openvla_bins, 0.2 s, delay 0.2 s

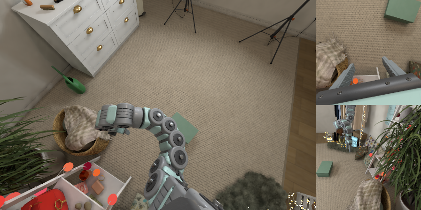R -234 168 736, 1 40 92, 96 26 -12, 83. Base. Camera 1439, 0 -36 -93

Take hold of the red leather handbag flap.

120 159 121 112 146 146 73 128 128 128
